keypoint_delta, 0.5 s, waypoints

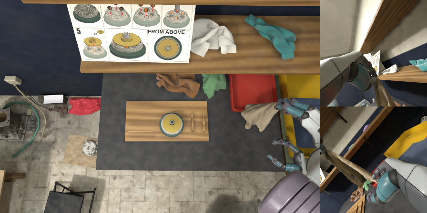R 519 1045 73, -86 16 49, 50 -1 87, 49, tips 21 23 153, 30 93 154, 5 93 154. L 429 767 206, -53 61 59, 56 77 -29, 0, tips 21 -53 151, 30 -69 154, 7 -67 152. Base. Camera 1209, 0 97 26, 100 0 0

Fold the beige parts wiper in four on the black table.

R500500500502500504498500496t500500500i500500500m500500500 L501501500500499501500499501t502488495i499510496m499501499 B500500500
